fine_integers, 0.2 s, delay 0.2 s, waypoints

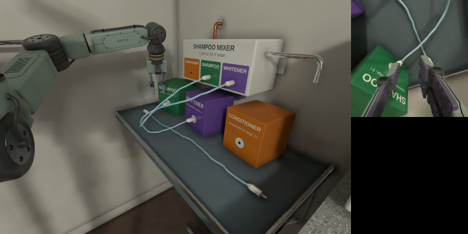R 822 148 159, 19 17 -97, -69 73 0, 33. Base. Camera 228 -376 382, 73 53 -43, 58 -82 -2
82230,14833,15884,-10710,26934,1327,3263,0,0,0

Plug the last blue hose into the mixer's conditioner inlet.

82900,22819,9659,-16293,24187,2175,3266,53,-21,-4
